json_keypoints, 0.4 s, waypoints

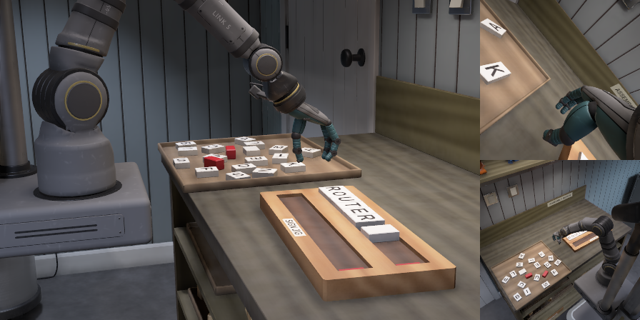R 511 70 72, 0 -1 -100, 100 7 -1, 42, tips 12 12 104, 18 66 105, 3 67 105. Base. Camera 93 -1165 369, 21 95 -23, 98 -22 -3
{"arm": {"points": [511.4, 71.0, 191.7, 480.0, 67.6, 71.9, 541.7, 72.0, 71.6], "thumb": [12.2, 12.0, 104.4], "index": [17.9, 66.0, 105.1], "middle": [3.1, 66.9, 105.4]}, "base": [0.0, 0.0, 0.000]}

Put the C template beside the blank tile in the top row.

{"arm": {"points": [487.4, 190.9, 193.5, 462.8, 171.7, 73.6, 511.9, 209.7, 73.5], "thumb": [12.3, 11.8, 104.4], "index": [17.9, 65.6, 105.1], "middle": [3.1, 67.0, 105.4]}}
